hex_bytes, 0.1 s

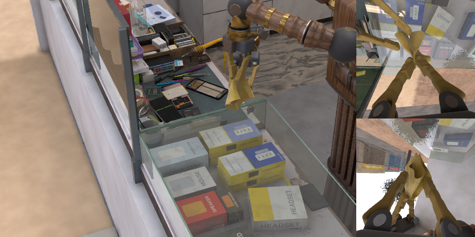R 141 1023 1497, -22 31 -92, 97 0 -23, 36. L 125 957 1449, -5 99 -14, 67 -7 -74, 3. Camera 1365, -3 61 79, 100 5 0

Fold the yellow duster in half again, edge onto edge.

800800800800800800A3A800800800800800800F31
